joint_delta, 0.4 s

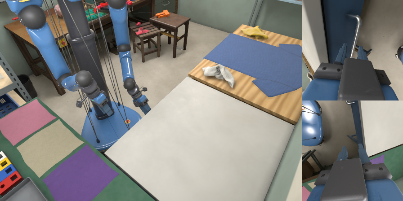R joints -16 5 123 9 -110 -88, 462 -68 267, 24 23 -94, 91 30 30, 36. L joints -20 -18 102 -30 -55 -39, 432 188 71, 60 22 -77, -72 -27 -64, 36. Torso joints 657. Base. Camera 1174 -182 1047, -61 33 -72, 50 87 -3

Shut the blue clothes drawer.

R500500501500500500500 L471454603509433494500 B500500500
